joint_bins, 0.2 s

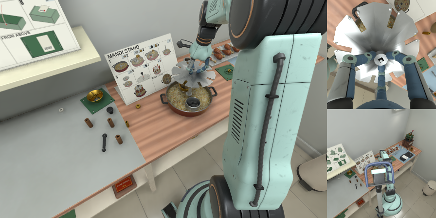R joints 32 19 92 9 56 41, 458 -267 222, 13 -1 -99, 21 -98 4, 24, tips 0 -22 145, 17 10 146, -16 10 146. Torso joints 286. Base. Head -32 52. Camera 36 170 670, 52 -33 -79, -53 -85 0

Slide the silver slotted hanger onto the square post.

128 130 130 128 124 128 17 128 128 128 128 128 128 128 128 128 128 128 128 128 128 128
